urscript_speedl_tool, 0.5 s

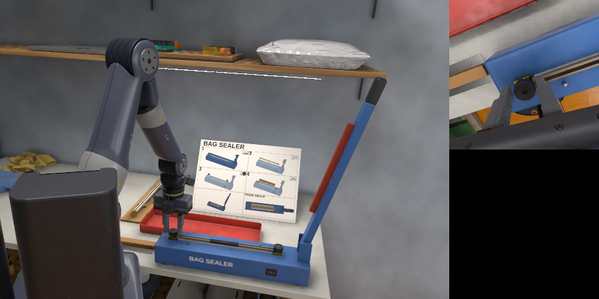R -135 584 929, 0 100 -1, 97 0 -25, 35. Base. Camera 685, 1 32 95, 100 -5 0

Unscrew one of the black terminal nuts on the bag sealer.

speedl(in_tool([-0.002, 0.000, -0.001, 0.00, 0.00, 0.04]), a=5)
rq_move(255)
set_base([0.000, 0.000, 0.000])
